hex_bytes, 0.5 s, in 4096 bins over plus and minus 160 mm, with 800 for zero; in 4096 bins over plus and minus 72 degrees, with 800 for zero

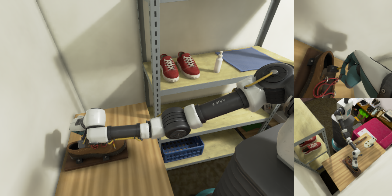R -356 584 475, -12 95 30, -97 -18 18, 0, tips 17 39 105, 19 51 106, 6 45 64, -10 42 58, -22 42 52. Base. Camera 734, -4 62 78, 100 6 0

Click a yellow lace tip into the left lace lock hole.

7F480A7C7800800800FFF800800800800800800800800800800800800800800800800800800
